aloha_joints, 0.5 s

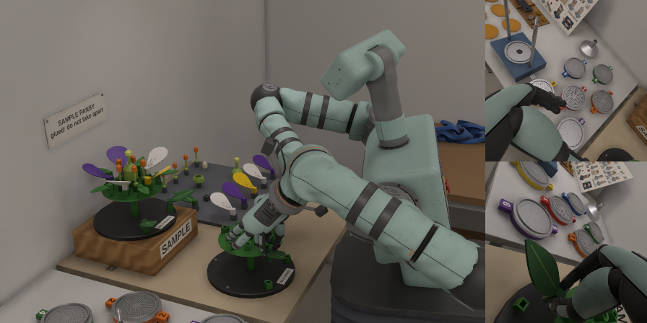R joints 115 29 -89 131 81 -93 124, 350 72 876, 5 -7 -100, 79 61 0, 3, tips 13 27 104, 13 48 106, 5 36 58. L joints 116 147 -70 133 -76 86 -105, 330 353 1121, 36 -80 -48, -52 -59 62, 81, tips 13 10 103, 18 -89 104, 3 -89 105. Torso joints 158. Base. Camera 106 1338 1680, 21 -89 -41, -98 -22 -3
[2.030, 2.564, -1.223, 2.327, -1.332, 1.502, -1.824, 1.00, 0.013, 0.010, 0.103, 0.018, -0.089, 0.104, 0.003, -0.089, 0.105, 2.001, 0.503, -1.551, 2.285, 1.407, -1.618, 2.161, 0.03, 0.013, 0.027, 0.104, 0.013, 0.048, 0.106, 0.005, 0.036, 0.058, 0.158, 0.000, 0.000, 0.000]

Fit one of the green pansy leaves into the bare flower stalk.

[2.031, 2.566, -1.223, 2.326, -1.331, 1.502, -1.826, 1.00, 0.013, 0.010, 0.103, 0.018, -0.089, 0.104, 0.003, -0.089, 0.105, 1.894, 0.450, -1.635, 2.257, 1.254, -1.621, 2.195, 0.00, 0.014, 0.030, 0.104, 0.014, 0.044, 0.104, 0.005, 0.036, 0.059, 0.158, 0.000, 0.000, 0.000]
